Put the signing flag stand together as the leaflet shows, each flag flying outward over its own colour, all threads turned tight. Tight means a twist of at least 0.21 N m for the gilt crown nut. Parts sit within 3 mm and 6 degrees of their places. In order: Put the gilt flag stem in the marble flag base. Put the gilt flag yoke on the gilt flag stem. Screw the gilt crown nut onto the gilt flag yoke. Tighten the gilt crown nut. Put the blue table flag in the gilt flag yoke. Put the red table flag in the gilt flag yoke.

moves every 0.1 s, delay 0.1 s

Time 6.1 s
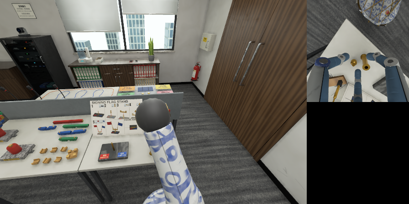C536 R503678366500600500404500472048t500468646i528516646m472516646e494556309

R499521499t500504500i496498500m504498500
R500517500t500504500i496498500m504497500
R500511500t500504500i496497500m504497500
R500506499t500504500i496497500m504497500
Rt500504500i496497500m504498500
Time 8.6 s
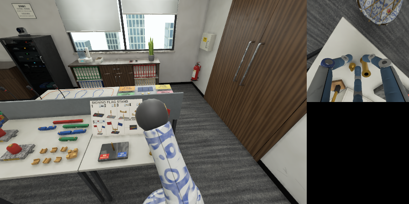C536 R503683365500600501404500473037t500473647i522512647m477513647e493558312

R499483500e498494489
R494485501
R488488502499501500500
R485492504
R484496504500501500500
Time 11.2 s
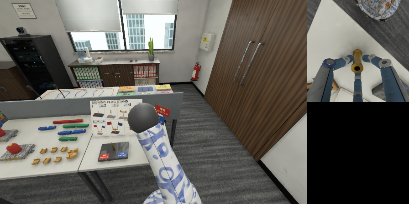C536 R491690368500600500403500475025t500480647i518510647m482510647e486564315

Rt500500499i495497500m505497500
Rt500499499i499499499m505497499
Rt500503499i497498499m502499499
Rt500509497i492496496m507497496
Rt500512496i488493494m510495494
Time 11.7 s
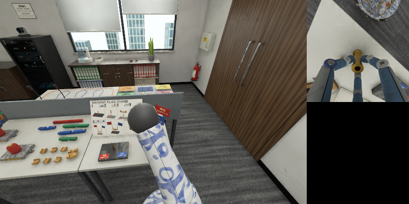C536 R491690368500600500403500475018t500482647i515509647m487507647e486564315

Rm510494494
hold
hold
R500489499i489492494e497496493
R498478499500501500500
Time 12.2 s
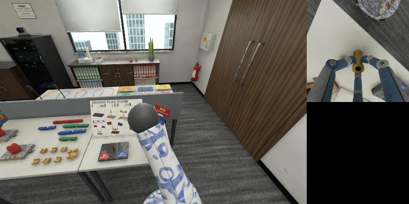C536 R491690368500600500403500475015t500484647i514509647m488508646e486564315

R487473500500506500500
R475471501500513499500
R464474501500519499500t500510495i486491492m510493494
R459477501500524500500t500512495i485490491m512492493
R457480502500528500500
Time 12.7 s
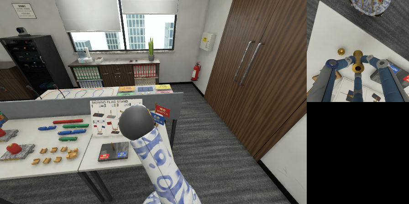C536 R481676368501600500400501493015t500484647i514509647m488508646e482560305

R455481501500530500500e476509485
R455482501500532500500e475512486
R455482501500533500500t500512494e477513489
R456482502501532500500e480514491
R456482502501532501500e482515493
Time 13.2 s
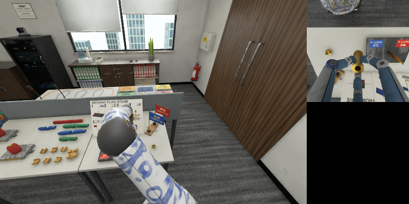C536 R456666369501600500412501548015t500484647i514509647m488507646e469565298

R456482502501530501500
R456483502501527500500
R459486501500522500500
R464489501500518501500
R475497501501511501500
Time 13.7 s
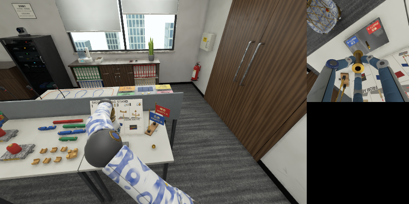C536 R432657370502600500448501586015t500485647i514509647m488507646e460574296

R486504501501505501500
R493504501500502501500
hold
hold
hold
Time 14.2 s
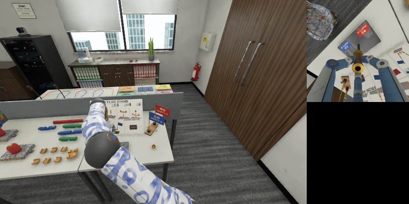C536 R424657371501600500458500591015t500485647i514509647m488507646e458579298

hold
hold
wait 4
R500503501498500501500i486489491m512491493
R500506502496500502500
R500508502497500502500
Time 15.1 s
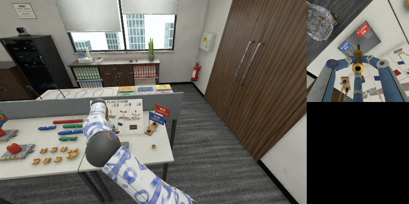C536 R424658371500600498458502591015t500485647i514509647m488507646e458579299

R500507501
R500507500
R500508500
R500508500
R500507499
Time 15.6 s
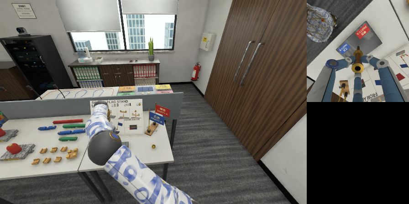C536 R424663371498600496458503591015t500484647i514508647m488507646e458581301

R500505500
R500504500e496505500
R500506500
R500510499
R500516500
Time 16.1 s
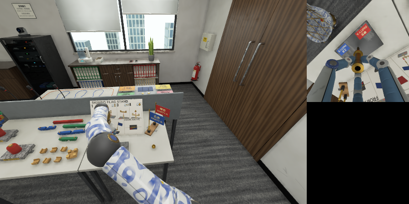C536 R423667371498600496458503591015t500484647i514508647m488507646e457583301

R500520500
R500523500
R500525499
R499523499
R499517500
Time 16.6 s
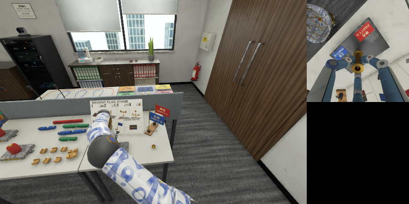C536 R424679371499600496458503591015t500484647i514508647m488507646e455588302

R500512499
R499508499
R499504500
hold
R500500499
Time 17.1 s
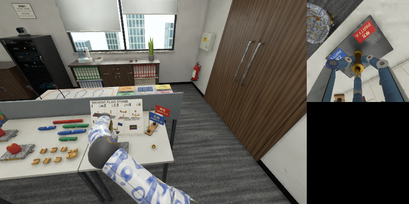C536 R423684371498600496459503591015t500484647i514508647m487507646e454591303

Ri487488492m512493494
Rt500509496i490491494m509494495
Rt500503499i496497499m503498499
R500498499t500499500i500501500m499500500
R500497499t500498500i501501500m499500500
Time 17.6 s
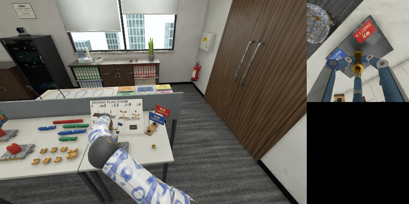C536 R423684371498600497459503591016t500484647i514509647m487507647e454590303

R500495500i502500499m499500499
R500487500t500498499i502500499m499501499
R501477500t500495500i505502500m496503499
R501466501500501500500t500490500i509505500m490507499e504487496
R502458504500503501500t500484500i515508500m484510499e506485498
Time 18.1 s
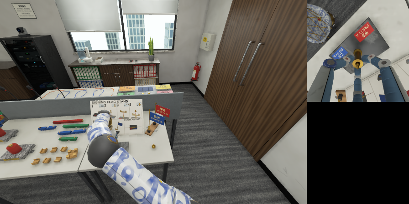C536 R424677371498600496459502591025t500479647i518511647m482510647e455587302

R504456512500509504500t500482500i516509500m483510500e511484504
R507457522500515507500t500484500i515508500m485508501e515485510
R510461529500519509500i509505500m492505501e517488515
R511464533501522511500m496502500e518490517
R511468536501524512500e518493517
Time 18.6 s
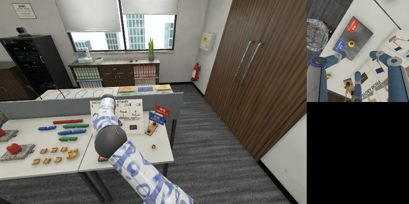C536 R426654382486599499482499598068t500458647i536521647m464521647e461580305

R511471537501525513500
R511474536501526514500
R511474535501526515500
R510474534500525516500
R510475534500524516500
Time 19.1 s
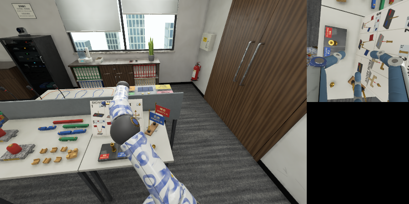C536 R432638402464592512531500595070t500457647i537521647m463521646e471576314

R510475534501524516500
R510474534501524517500
R510474535500523518500
R510474537500522518500
R510472538501521518500e511504512
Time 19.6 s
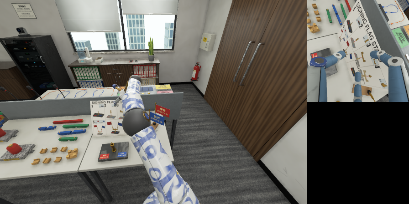C536 R437623422446578532568517572070t500457647i537521647m463521646e480574320

R510472538501520517500
R509475534501516514500
R508478530501512511500
R506484523501508508500
R504489516501505505500
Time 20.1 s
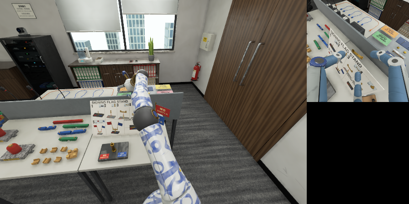C536 R442609441441563550579536549070t500457647i537521647m463521646e487578328

R502493509501503503500
R501496505
hold
hold
hold
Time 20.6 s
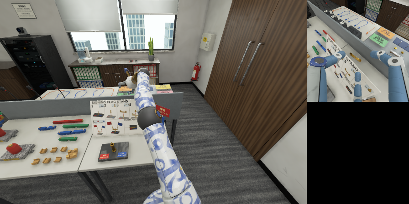C536 R443607445440560553580539546070t500457647i537521647m463521646e490581332

hold
R500499500
R502500500
R509501500499501499500
R521503499497501498500
R535506498495501496500e517489500
R544508494494501494500e523482498
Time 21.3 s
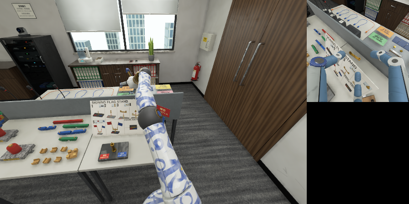C536 R448607445441562552581538545070t500457647i537521647m463521646e492580332

R550509487493500492500e526478495
R550509479492498489500e528477492
R548507471491495487500e530475489
R543503464492491486500e530474486
R536498461494489484500e528475482
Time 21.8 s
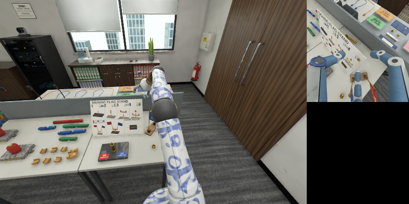C536 R473613435451577541585531543070t500457647i537521647m463521646e506568328

R531494460496487482500e525477480
R526490461498486481500e521478479
R522487465499487481500e517481478
R517486471500489483500e512485481
R513487478501490485500e508489484
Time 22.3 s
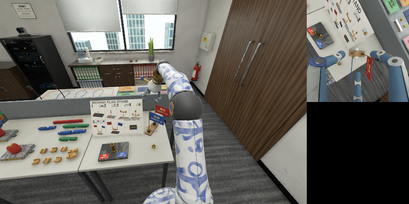C536 R489609414470591528578506562070t500457647i537521647m463521646e519554316

R510490485501493489500e505492489
R505494493501496494500e502496494
Re501499499
R500500499
hold
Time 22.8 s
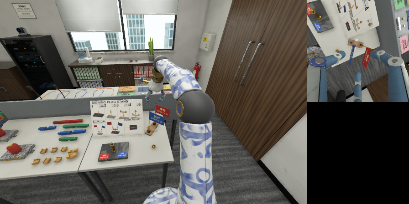C536 R493605407483595527570492571070t500457647i537521647m463521646e522550310

hold
hold
B501495503
B502488508
B504479513
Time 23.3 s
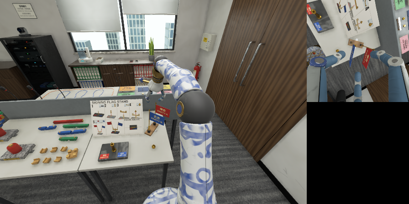C536 R494605407483595527570492571070t500457647i537521647m463521646e522550310

B506471518
B508464523
B509458527
B510452530
B511446533
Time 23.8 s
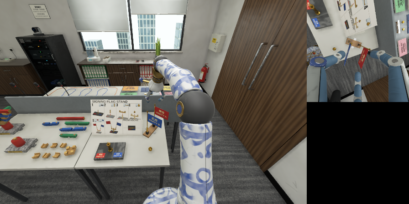C536 R494605407483595527570492571070t500457647i537521647m463521646e520550309

B513442536
B514439539
B514437541
B514435541
B515435541
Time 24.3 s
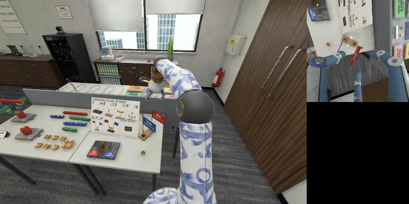C536 R493605407483595527570493571070t500457647i537521647m463521646e519550308

B515436540
B514438539
B513440538
B512444536
B511449532
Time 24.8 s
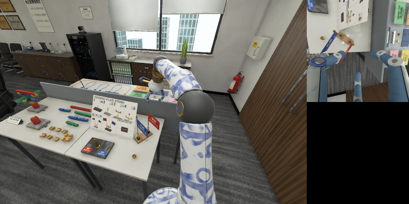C536 R493605407483595527570493571070t500457647i537521647m463521646e519550308

B510454529
B508461525
B506468520
B505476515
B504484510
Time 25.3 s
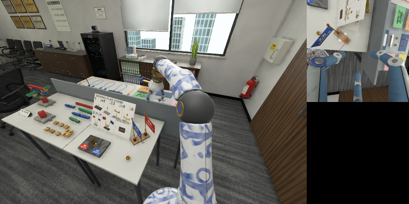C536 R493605407483595527570493571070t500457647i537521647m463521646e521550309

B502492505
B502496503
B506493507
B512486514
B519478521
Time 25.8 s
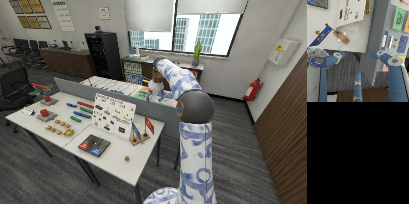C536 R494605407483595527570492571070t500457647i537521647m463521646e522550309

B525472527
B531467533
B536462538
B539459542
B541456545
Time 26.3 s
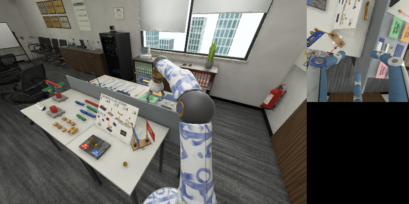C536 R493605407483595527570493571070t500457647i537521647m463521646e521550307

B543454547
B544453547
B544454546
B543455546
B540458543
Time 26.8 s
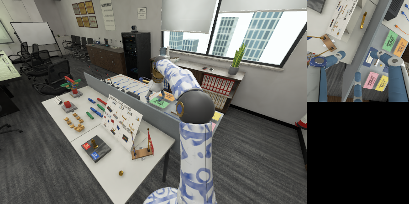C536 R493605407483595527570493571070t500457647i537521647m463521646e521550307

B537461540
B533465536
B528470530
B522475524
B516482517
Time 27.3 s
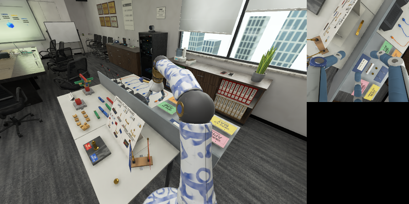C536 R493606407483595527570493571070t500457647i537521647m463521646e521550308

B509489511
hold
hold
hold
hold
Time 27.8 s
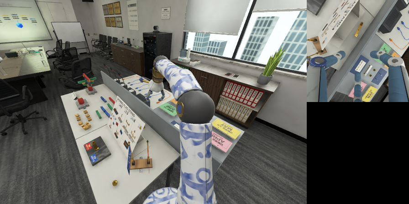C536 R494605407483595527570493571070t500457647i537521647m463521646e522550310

hold
hold
R498508502t500504500i497498500m503499500
R495518505t500510500i492496500m508496500
R492526508500501500500t500513500i489494500m510494500
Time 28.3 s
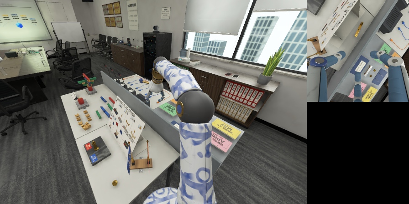C536 R493608407483595527570493571068t500458647i536521647m464521646e522550310

R490532509t500502499i497499499m502499500
R489536509t500506498i492496498m507496498
R488538510t500503500i497498500m503498500
R488538511500501500500t500504499i497498499m504498499
R488538511t500506498i493496498m507496498
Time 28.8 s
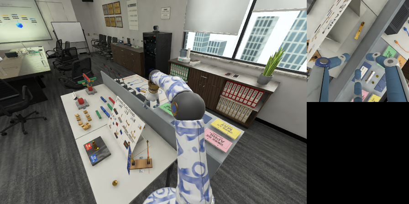C536 R487627412483595527571493570046t500469646i526515646m473516646e519555316

R489538510501501500500t500499500i501500500m499500500
R489538510501501501500t500503500i496498500m503498500
R488537510t500498502i503501502m498501502
R488538511500501500500t500502500i497498500m503498500
R489538511t500498501i502501501m499501501
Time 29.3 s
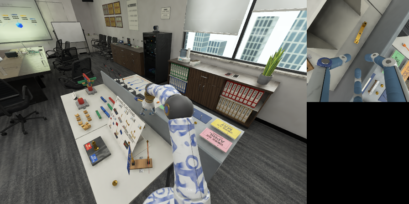C536 R481648418483595527573493568041t500472646i524514646m475514646e515563325

R489538510
R489538510501501500500
R490538510
R491535510
R493531509500500501500
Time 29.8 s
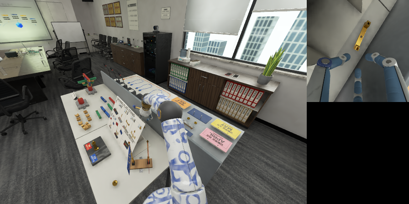C536 R475670424484595527574493567043t500470647i525514647m475515647e510576335

R494525507
R495520506
R497516505
R498512504
R499508502
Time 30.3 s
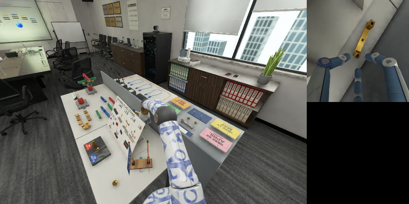C536 R473682427484595527574494567043t500470647i525514647m475515647e507586340

R499504501
R500502500
R500501500
hold
hold
R501504501t500502500i498499500m501499500
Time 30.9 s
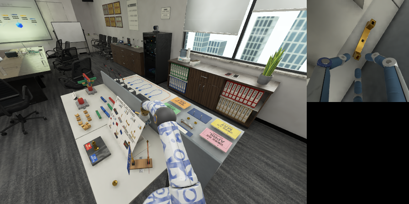C536 R472684428484595527574494567043t500470647i525514647m475515647e507588341

R502509501t500504499i495498499m504497499
R503513502t500502500i499499500m501499500
R502515503
R500517504
R499516505
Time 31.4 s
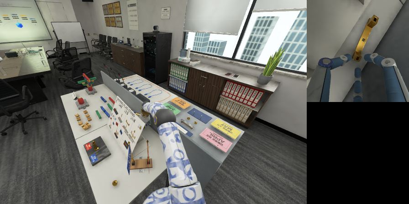C536 R473689428484595527574494567038t500473647i523513646m476513646e507592343

R498513503
R498508502
R499504501
hold
R500500500
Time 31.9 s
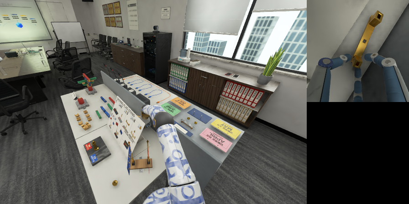C536 R473695430484595527574494567039t500472647i524513647m476514646e506598344

hold
Rt500503500i498499500m502499500
Rt500505500i496498500m504498500
Rt500505500
Rt500505500i496498500m504498500
Rt500505500i496498500m504498500
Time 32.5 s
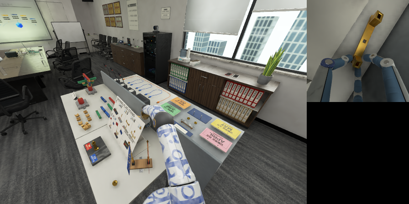C536 R472695430484595527574494567031t500477647i521512647m479512646e506598344

Rt500505500i496498500m504498500
Rt500505500i496498500m504498500
Rt500505500i496498500m504497500
Rt500503500i495497500m504497500
Rt500503498i496498498m503498498
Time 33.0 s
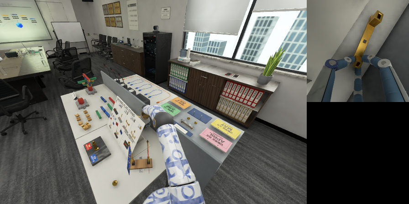C536 R472695430484595527574494567021t500483647i517510647m483510647e506598344

Rt500506496i491495495m508496495
Rt500511495i487492492m513493493
Rt500511495i486492492m514493493
hold
hold
hold
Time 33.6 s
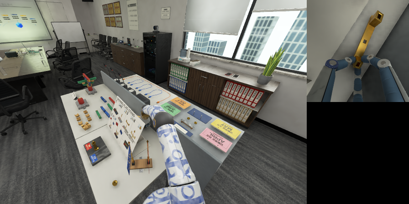C536 R473696430484595527574494567018t500485646i516509646m485509646e506598344

R501499499
R503499496
R505498493500501500500e506490498
R508498489e508485496
R511499486e508483495
R512499483500501500500e508481494
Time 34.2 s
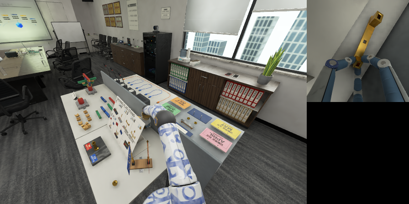C536 R475695427484595527575493566018t500485646i516509646m485509646e508594343

R513499481
R514499481
R515500481500501500500
R514500481
R514499481
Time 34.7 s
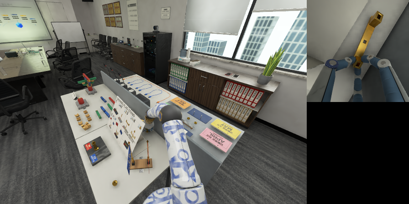C536 R482695417485595528576493565018t500485646i516509646m485509646e512583340

R515499480499501500500m513495494
R514500481
R513500482500501500500
R511500484
R509501487
